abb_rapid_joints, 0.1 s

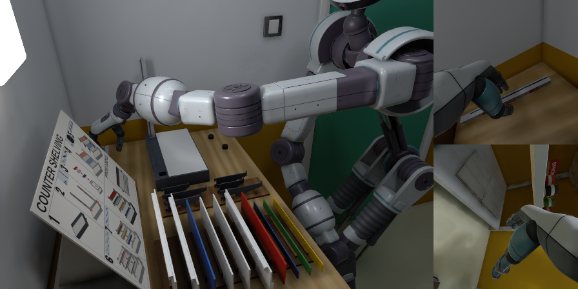R joints 50 0 -123 66 9 -109 108, 234 -2 364, -10 -67 -73, 98 -18 3, 119, tips 21 -14 152, 30 130 154, 6 130 154. L joints 111 11 -95 62 58 -59 73, 964 -94 943, 1 -16 -99, -99 -13 1, 42, tips 21 -27 153, 30 -89 155, 6 -89 154. Torso joints 455. Base. Camera 678 1016 1534, -9 -87 -48, -99 12 -3
T_ROB_R: MoveAbsJ [49.8,-0.4,-122.5,66.5,9.1,-109.1,108.5], vmax, fine, tool0;
T_ROB_R: g_MoveTo 119.0;
T_ROB_R: Set_thumb [21.3,-13.6,151.9];
T_ROB_R: Set_index [29.9,129.6,153.6];
T_ROB_R: Set_middle [5.8,130.3,154.5];
T_ROB_L: MoveAbsJ [111.2,10.9,-95.0,62.0,57.9,-59.1,72.8], vmax, fine, tool0;
T_ROB_L: g_MoveTo 41.5;
T_ROB_L: Set_thumb [21.3,-27.1,153.3];
T_ROB_L: Set_index [29.6,-89.3,154.7];
T_ROB_L: Set_middle [5.8,-88.8,154.2];
Set_torso [454.6];
Set_base [0.0,0.0,0.0];

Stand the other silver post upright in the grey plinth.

T_ROB_R: Set_thumb [21.2,-13.5,151.9];
T_ROB_R: Set_index [30.0,129.5,153.6];
T_ROB_R: Set_middle [5.7,130.2,154.5];
T_ROB_L: MoveAbsJ [111.8,6.3,-97.1,54.8,57.8,-63.2,67.9], vmax, fine, tool0;
T_ROB_L: Set_thumb [21.2,-26.9,152.7];
T_ROB_L: Set_index [30.1,-89.1,155.1];
T_ROB_L: Set_middle [5.8,-89.0,154.3];
Set_base [-0.1,-0.1,0.0];
